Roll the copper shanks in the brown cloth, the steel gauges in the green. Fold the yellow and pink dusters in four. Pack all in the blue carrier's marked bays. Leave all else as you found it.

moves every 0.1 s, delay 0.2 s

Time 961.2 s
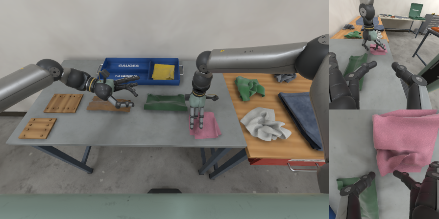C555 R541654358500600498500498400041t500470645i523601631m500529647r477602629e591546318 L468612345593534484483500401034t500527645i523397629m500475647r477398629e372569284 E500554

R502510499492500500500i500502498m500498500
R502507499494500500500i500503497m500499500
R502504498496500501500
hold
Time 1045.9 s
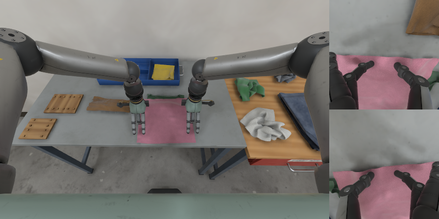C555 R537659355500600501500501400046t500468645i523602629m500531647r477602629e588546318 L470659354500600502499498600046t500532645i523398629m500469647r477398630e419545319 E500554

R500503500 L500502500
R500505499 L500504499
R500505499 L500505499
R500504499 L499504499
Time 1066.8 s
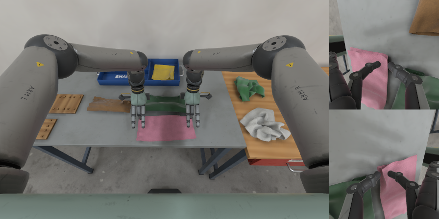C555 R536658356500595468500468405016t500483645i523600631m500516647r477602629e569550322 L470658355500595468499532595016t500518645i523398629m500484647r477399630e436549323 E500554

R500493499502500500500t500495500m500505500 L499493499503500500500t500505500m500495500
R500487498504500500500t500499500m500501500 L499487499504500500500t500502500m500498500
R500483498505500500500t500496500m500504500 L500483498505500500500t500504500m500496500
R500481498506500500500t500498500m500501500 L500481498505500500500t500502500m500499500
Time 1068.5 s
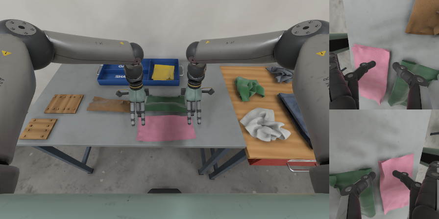C555 R535648357500598479504479402039t500471645i523601631m500527647r477602630e577542321 L471648355501598479495521598039t500529645i523398629m500472647r477399631e426541321 E500554

R492497499500487502500t500499500m500501500 L505498487504487500500t500501500m500499500e489499497
R492497499500486502500m500501500 L506497486504486500500e485501496
R491498499500485502500t500499500e485494501 L507497485504485500500t500501500m500499500
R490497500500483502500t500499500m500501500 L508498483505483501500t500501500m500499500
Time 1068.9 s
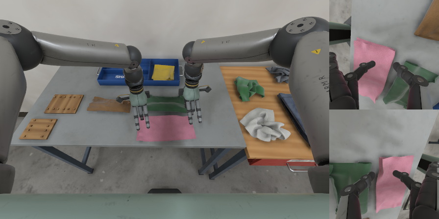C555 R533648357501598479521479405040t500470645i523601631m500528647r477602630e574540321 L473648350503599485478516596040t500530645i523398629m500472647r477399631e421541320 E500554

R490496500500483502500 L509498483505482501500t500502500m500499500
R489498499500483503500t500498500m500501500e487502502 L509498483505482500500m500499500
R489497499500482503500e489506502 L509498485505482500500m500499500
R490498499500482503500m500502500 L510498485505483501500m500499500
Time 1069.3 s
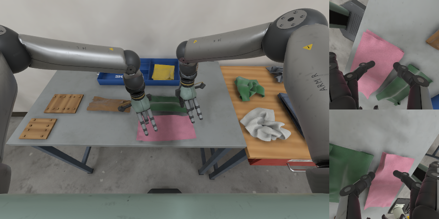C555 R528646357504598479545480413042t500469645i523601631m500529647r477602630e568537322 L477647344505600493454508588043t500531645i523398629m500471647r477399631e415541318 E500554

R491499499500484502500 L509499485504484501500t500501500m500498500
R491498499501485502500t500499500 L510498488504484500500m500499500
R491499498500485503500 L509499489503485500500
R491500498500485504500 L509500490503485500500
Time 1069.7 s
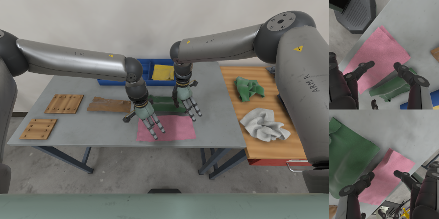C555 R523646358505598480567482428045t500468645i523601631m500531647r477602630e564538322 L480647338505600502433502574045t500532645i523398629m500469647r477399631e413543318 E500554

R491500498500484504500t500499500m500501500e496506501 L509500490502484500500t500501500m500499500
R492500497500484504500 L509500490502483500500
R493500496500483504500 L510501490502482499500
R491500495501482504500 L510501490502482499500
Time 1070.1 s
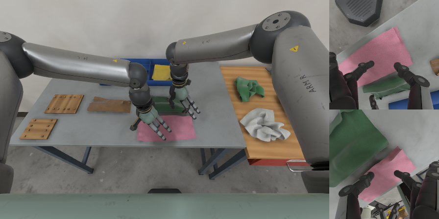C555 R519647357504598481583486446046t500467645i523601631m500531647r477602630e561538322 L484647335505600507417500556046t500532645i523398629m500469647r477399631e415546318 E500554

R491501495500482504500t500499500 L510501490502482499500t500501500m500499500
R491502495500483504500 L510501490502482500500
R491502495500484504500 L510502491502483500500e516502504
R491502495500484504500 L512503491502483499500
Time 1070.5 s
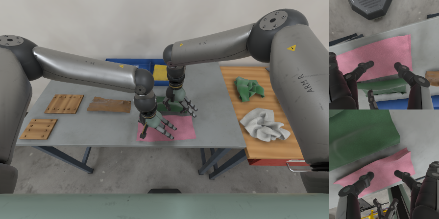C555 R516647356503598483595491470047t500467645i523601631m500532647r477602630e559537322 L488648331504599511405500531047t500533645i523398629m500468647r477399631e419548320 E500554

R491502495500485503500t500499500m500501500e496507501 L513503492502485499500t500501500e518500504
R490503495500488503500 L513503493501488500500e520500504
R489504494500490503500 L513504495501489500500e518503503
R489505494500492502500 L514504496501492500500e521499503
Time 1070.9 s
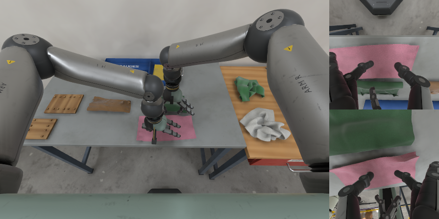C555 R511648354502599484600497493048t500466645i523601631m500532647r477602630e558537322 L493649328501599515400500507048t500534645i523398629m500468647r477399631e426549321 E500554

R488506495500494501500t500499500m500501500 L516506497501494500500t500501500m500499500e524495503
R487513495 L518513498e523504502
R487518496 L519518499e521511502
R493514497 L512514498
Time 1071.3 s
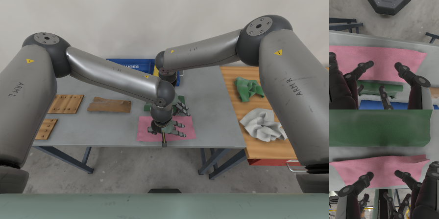C555 R506652353501599484600499504049t500466645i523601631m500533647r477602630e554540322 L500653327500599516400500496049t500534645i523398629m500468647r477399631e435549323 E500554

R498502500501500501500
R500500498
hold
hold
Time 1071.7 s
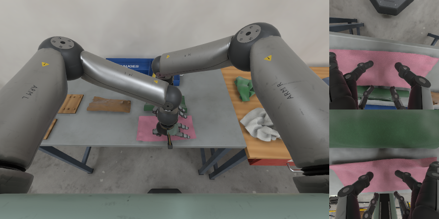C555 R503656352501599484600500504050t500466645i523601631m500533647r477602630e551543322 L504656326499599516400500496049t500534645i523398629m500467647r477399631e442551323 E500554

hold
R500503500 L500503500
R500506500 L500506501
R500507500500500499500 L500507500
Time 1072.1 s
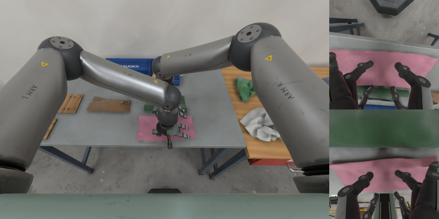C555 R503656352501599484600500504050t500466645i523601631m500533647r477602630e551543322 L504657326500599516400500496049t500534645i523398629m500467647r477399631e441551323 E500554

R501506500501500499500 L500506500500500499500
R501504499
hold
hold
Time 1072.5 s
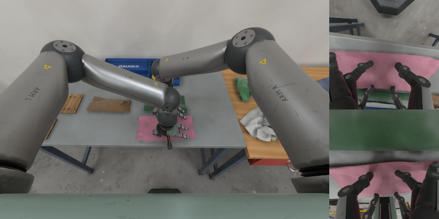C555 R503659353502599484600499504050t500466645i523601631m500533647r477602630e550545322 L504660327500599516400501496049t500534645i523398629m500467647r477399631e441553323 E500554

hold
R500500499 L500501499
R500502499e499508500 L500503499
R500505499e499512499 L500504499500500501500
R500506499500500501500e501512501 L500504498
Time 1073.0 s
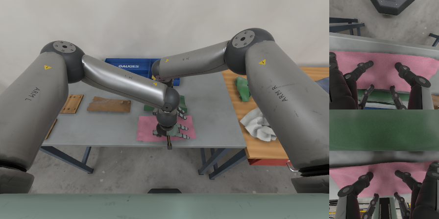C555 R503660353502599485600499504050t500466645i523601631m500533647r477602630e550546322 L504660327501599516400501496049t500534645i523398629m500467647r477399631e441553323 E500554

R501504499 L501504498
R500503498 L500504498
hold
R500502499
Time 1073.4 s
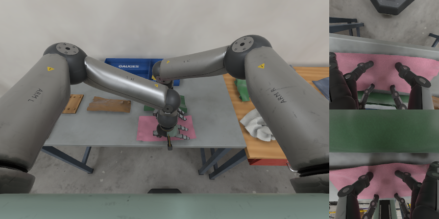C555 R503662353501599484600500504050t500465645i523601631m500533647r477602630e551550323 L504661327500599516400501496049t500535645i523398629m500468646r477399631e442554323 E500554

hold
Lm500498501
Rt500501500i500502498m500498500 Lt500499500m500501500r500499499
Rt500504500i500501499m500493499 Lt500497500m500504500
Rt500509498i500498502m500486497r500497503 Lt500491499i500504504m500513498r500501501
Rt500514497i500495504m500481495r500493506 Lt500486497i500506505m500520495r500504503
Rt500511498i500493506m500487497r500492506 Lt500486497i500506505m500519495r500507505
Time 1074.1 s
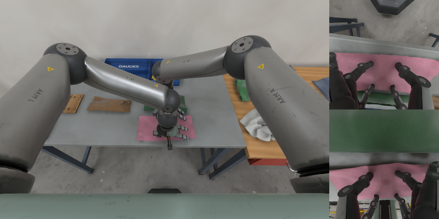C555 R503662353501599484600500504048t500466645i523601631m500532646r477602630e551550323 L504661327500599516400501496049t500535645i523398629m500468646r477399631e442554324 E500554

Ri500493506m500495500r500493506 Lt500489498i500506505m500511497r500507505
Rt500504501i500493505m500501502r500494505 Lt500495500i500506505m500502501r500507505
Rt500502501i500496503r500494504 Li500506504m500498502r500506504
Rt500499501i500503498m500504501r500499501 Lt500501502i500501500m500495503r500501500
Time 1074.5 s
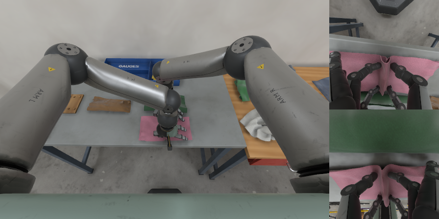C555 R503662353501599484600500504021t500477643i523594636m500515643r477594636e551550323 L504662327499599516400500496017t500522642i523404634m500488641r477406636e442555323 E500554

Rt500496502i500511492m500507502r500504497 Lt500505502i500495496m500490503r500492494
Rt500494502i500508493m500510502r500514489 Lt500508502i500489492m500487503r500488491
Rt500493502 Lt500509503i500491492m500488503r500489492
Rt500493501i500504497m500507501 L500502499t500509503i500494495m500488503
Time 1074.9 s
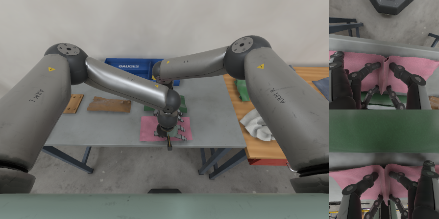C555 R503662353501599484600500504024t500477643i523593637m500519645r477590639e551550323 L504662327499599516400500496019t500521643i523407637m500484644r477408637e442555323 E500554

Rt500492501m500505501r500506494 Lt500508502m500489502
Rm500504501r500504496 Lt500508502m500490502
Rt500497501i500506495m500500501 Lt500505501m500494502
Rt500502500m500496499r500503497 Lt500499500m500502500
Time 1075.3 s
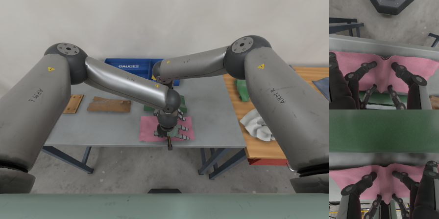C555 R503662353501599485600500504035t500473644i523597635m500527646r477599632e551550323 L504662327500599516400500496034t500526644i523397629m500475646r477397629e442554324 E500554

Rt500508499i500501499m500488497r500501499 Lt500492498i500503503m500512497r500503502
Rt500514497i500496503m500480494r500498502 Lt500486496i500506505m500520494r500506505
Rt500514496i500493506m500483494r500495504 Lt500485496i500507506m500520494r500506505
Rt500512497i500494505m500487496r500495504 Lt500487497i500506505m500515496r500506505
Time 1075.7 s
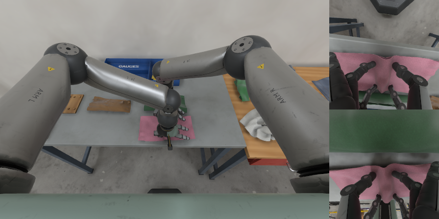C555 R503662353501599484600500504032t500473644i523601631m500523645r477598633e551550323 L504662327500599516400500496034t500527644i523398629m500475645r477398630e442554324 E500554

Rt500506499i500494505m500497500r500495504 Lt500494500i500506505m500505500r500506505
Rt500502501i500497502m500501502r500497502 Lt500498501i500504503m500499502r500504503
Rt500497502i500503498m500506504r500503497 Lt500503502i500498498m500494503r500498498
Rt500493503i500508493m500511505r500510492 Lt500508503i500492493m500488504r500496497
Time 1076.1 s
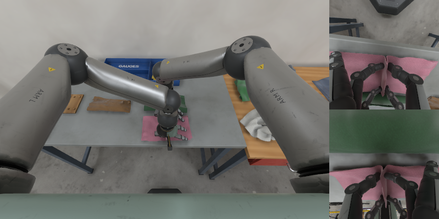C555 R503663353501599484600500504004t500486641i523594636m500507641r477593638e551550322 L504662327499599516400500496003t500514641i523405636m500493641r477405636e442555323 E500554

Rt500491503m500512504r500511491 Lt500509503i500492494m500487504r500493494
Rt500490503i500507494m500510503 Lt500510503i500493494m500489503r500494495
Rt500491503m500509502 Lt500510503m500491503
Rt500492502m500507501 Lt500509503m500491503r500496496
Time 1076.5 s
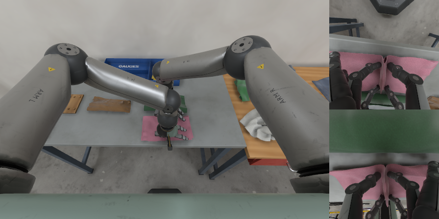C555 R503662353501599485600500504015t500483643i523598633m500516645r477599632e551550323 L504662327500599516400500496014t500516643i523401632m500485644r477405636e442555323 E500554

Rt500492502m500506501 Lt500509503m500492503
Rt500501500i500499501m500497499 Lt500501501m500499501r500493494
Rt500506498i500497503m500489497r500497503 Lt500495499i500503503m500508498r500494495
Rt500511497i500494505m500481494r500494505 Lt500489497i500506505m500516495r500498498
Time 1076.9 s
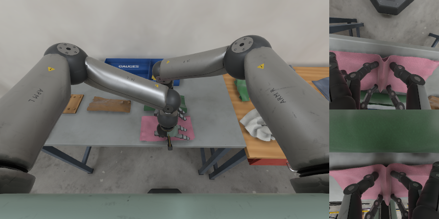C555 R503662353501599485600500504027t500478645i523603629m500523647r477602629e551550323 L504661327500599516400500496025t500522645i523397629m500480646r477405636e442554324 E500554

Rt500514495i500494505m500479492r500494505 Lt500488496i500506505m500517494r500503503
Rt500512496i500494505m500484494r500494505 Lt500487496i500506505m500516494r500506504
Rt500508498i500494505m500493498r500494505 Lt500492498i500506505m500507498r500505503
Rt500505499i500494505m500496499r500493505 Lt500495499i500506505m500504499r500505504
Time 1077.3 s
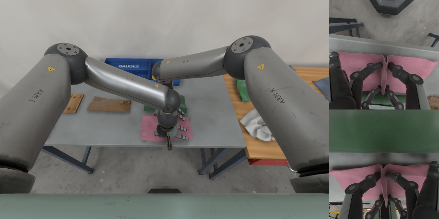C555 R503662353501599484600500504004t500486642i523598633m500507642r477598633e551550323 L504662327499599516400500496005t500515642i523402633m500492642r477405635e443555323 E500554

Rt500503500i500494504m500498500r500494504 Lt500496500i500507505m500504500r500507504
Rt500504499m500495499 Lt500495499i500504503m500506498r500507504
Rt500508498i500498502m500490496r500496502 Lt500492498m500511496r500504502
Rt500509497i500496502m500488495r500495503 Lt500491497m500512495r500504502
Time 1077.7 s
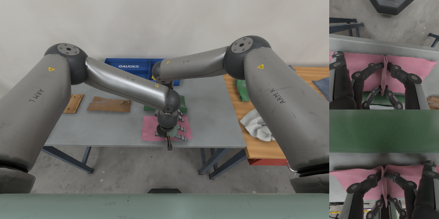C555 R503663353501599484600500504002t500488642i523591639m500507643r477590639e551550323 L504662327499599516400500496002t500512642i523409638m500493643r477411640e442555323 E500554

Rt500510496i500497502m500487494r500495503 Lt500490496m500513494r500505502
Rt500510496i500499500m500486494r500495503 Lt500489496m500514494
Li500501500r500504502
Rr500498501
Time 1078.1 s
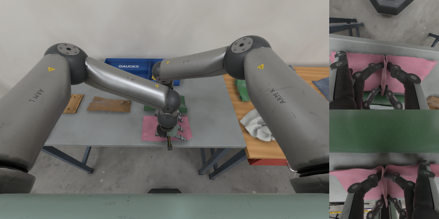C555 R503662353501599484600500504001t500489643i523585643m500507643r477585642e551550323 L504662327499599516400500496001t500512643i523410640m500493643r477418643e442555323 E500554

Rt500511496i500505497 Lm500515493r500502501
Li500504502
Rm500485493r500499500 Lt500489495i500506503
Li500506503
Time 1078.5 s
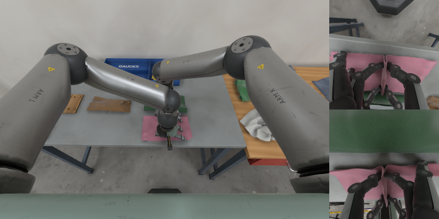C555 R503662353501599485600500504001t500489643i523584643m500507643r477582644e551550323 L504662327499599516400500496001t500512643i523412640m500493643r477421645e442555323 E500554

Rt500511495r500499500 Li500505503
Rr500497501 Li500505502
hold
Li500503501
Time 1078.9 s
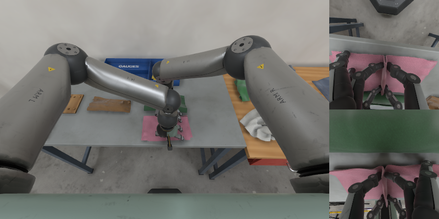C555 R503662353501599485600500504000t500489643i523588640m500507644r477580644e551550323 L504662327499599516400500496001t500512643i523418643m500493643r477422645e442555323 E500554

Li500503501
hold
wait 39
R501492498 L500493499
R501483498 L500484499
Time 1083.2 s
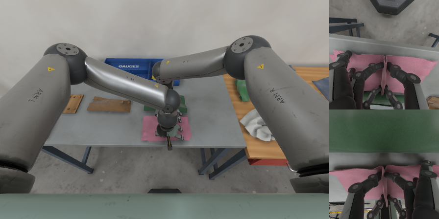C555 R503662353501599485600500504000t500489643i523588640m500507644r477578645e551550323 L504662327500599516400501496000t500512643i523421644m500493643r477422645e442555323 E500554

R500478499t500509497m500488495 L500478499
R501477498t500505498m500494498r500499501 L500477498
R501476498t500503499m500496499 L500476499
R500477498t500504499m500495499r500499500 L499477499e498482499
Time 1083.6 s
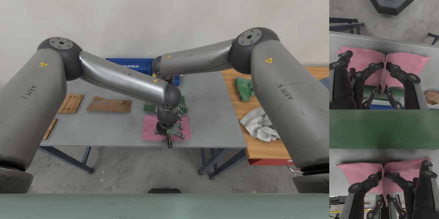C555 R503655352501599485600500504000t500489643i523588640m500507644r477578645e552546322 L504655327500599516400501496000t500512643i523422645m500494643r477422645e441551323 E500554

R500477499 L500477499e498483499
R500477499 L500477499e497485499
R500476499t500505498m500494498r500501500 L500476500e499479498
R501478498 L500477499e500474497
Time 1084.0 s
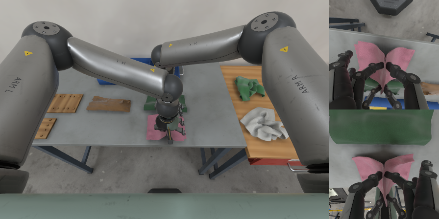C555 R503645352501599485600500504001t500489644i523588640m500507645r477577645e555539322 L504644327500599516400501496000t500512643i523422645m500494643r477422645e440543323 E500554

R501474499 L501475498e500474496
R500474498 L501474498
R500475498 L500475499
R500478498499500499500 L499478498e497482496
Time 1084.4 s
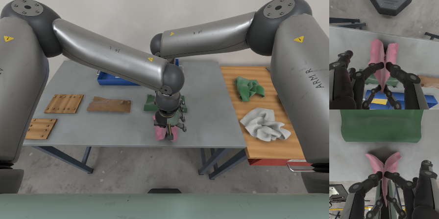C555 R503634352501599485600500504001t500489644i523588640m500507645r477578645e556532321 L504634327500599516400501496000t500512643i523422645m500494643r477422645e439533322 E500554

R500483498 L500483498e500479495
R500488498 L500487499500501500500e500482495
R502491497500503500500 L499491499500503500500e497491497
R503492497500506500500 L498493499500505500500e494494498
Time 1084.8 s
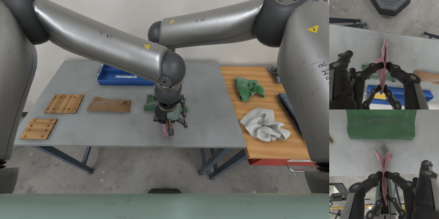C555 R503626352502599484600499504001t500489644i523588640m500507645r477578645e557527320 L504626326500599516400501496000t500512643i523422645m500494643r477422645e439525320 E500554

R504494497500508500500 L496494499500508500500
R505494496500510500500 L494494499500510500500
R506494495500512500500 L494494499500512500500
R507495495501514500500 L494494499500514500500
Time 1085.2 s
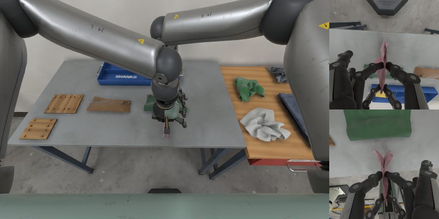C555 R505623351500599484600499494001t500489644i523588640m500507645r477578645e559525319 L503623326501599516400501506000t500512643i523422645m500494643r477422645e437521318 E500554

R507496495501515500500 L494495499500515500500
R508496495500516500500 L493496498500516500500
R507496495500516500500 L492496498500517500500
R507496495500517500500e513499498 L492496499500517500500
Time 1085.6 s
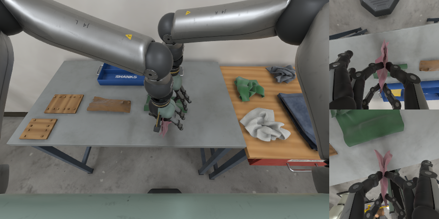C555 R507621350496599485596499473001t500489644i523588640m500507645r477578645e567525319 L500621326505599515404500527000t500512643i523422645m500494643r477422645e431519317 E500554

R507497494500516500500e511495497 L493497499500516500500
R506497494500516500500e512497497 L494497499500516500500
R506497494500515500500 L495497499500515499500
R505497494500514500500 L496498500500513499500
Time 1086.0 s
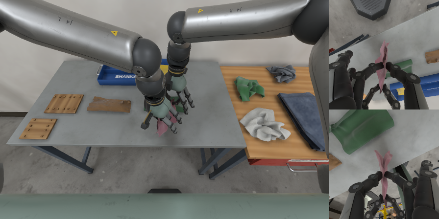C555 R510620348493599486587499450001t500489644i523588640m500507645r477578645e574525318 L497619326508599513414500551000t500512643i523422645m500494644r477422645e425518315 E500554

R504497494500514500500 L496498500500514500500e493497497
R503498493500514500500 L497498500500514500500e494498498
R504498492500515500500 L497498501500515500500e491505500
R504498490500516500500 L496498502500516500500
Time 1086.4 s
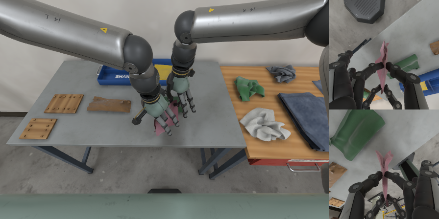C555 R512619346490599488573499432001t500489644i523588640m500507645r477578645e580525317 L495619326511599511427501568000t500511643i523422645m500494644r477422645e421518314 E500554

R504498490500516500500 L496498502500516500500
R503498490500516500500 L497498503501517500500
R503498490500516499500 L497498503501517500500
R504498490500516500500 L497498503500516500500
